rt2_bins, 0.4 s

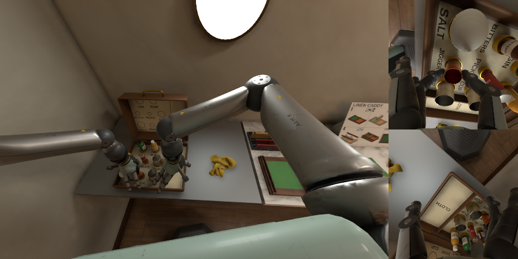R 397 40 160, -1 3 -100, -53 85 3, 126, tips 0 -76 145, 23 102 129, 0 74 147, -23 102 130. L 474 264 68, 1 -7 -100, 100 2 1, 29, tips 0 24 145, 23 -87 141, 0 -23 146, -23 -80 145. Base. Head -8 48. Camera 134 -9 764, 66 -9 -75, -14 -99 0

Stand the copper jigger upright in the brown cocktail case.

0 128 128 128 128 128 128 0 128 128 128 128 128 128 128 128 128 128 128 128 128 125 127 147 128 128 227 128 128 128 128 128 128 128 128 128 128 128 128 128 128 128 128 128
